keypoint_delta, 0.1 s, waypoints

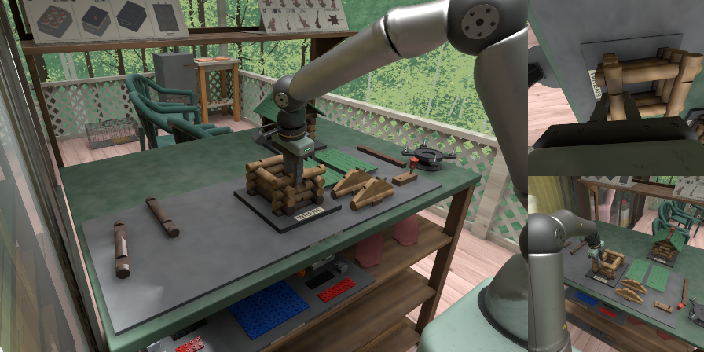R 76 381 772, 9 98 18, -56 -10 82, 26. Camera 504, 0 44 90, 100 0 0

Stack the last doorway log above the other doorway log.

R500506499495499508505500494
